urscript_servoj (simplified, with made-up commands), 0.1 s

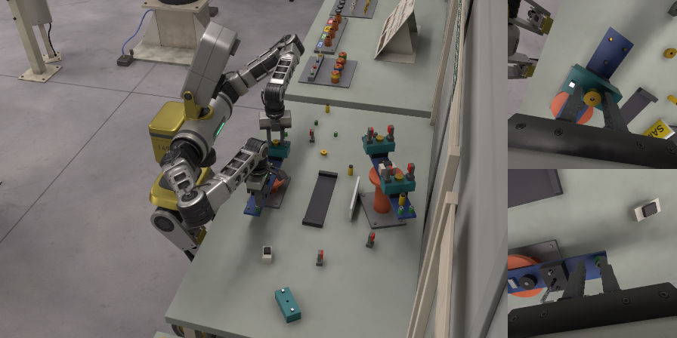R joints 115 56 -97 133 -72 90 75, 309 -183 976, 2 0 -100, 2 -100 0, 24. L joints 121 37 -96 129 -62 85 19, 283 95 1003, 0 0 -100, 95 32 0, 34. Torso joints 347. Base. Camera 743 -1414 2206, -26 72 -64, 95 30 -5
right: servoj([1.9998, 0.9746, -1.6920, 2.3168, -1.2561, 1.5781, 1.3060])
right: rq_move(200)
left: servoj([2.1105, 0.6382, -1.6676, 2.2538, -1.0901, 1.4795, 0.3294])
left: rq_move(177)
set_torso([0.347])
set_base([0.000, 0.000, 0.0000])

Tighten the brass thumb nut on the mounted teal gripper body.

right: servoj([1.9915, 0.8236, -1.6650, 2.2306, -1.3115, 1.5385, 1.2667])
left: servoj([2.1821, 0.6302, -1.7376, 2.2545, -1.0610, 1.4292, 0.7914])
set_base([0.000, 0.000, -0.0001])
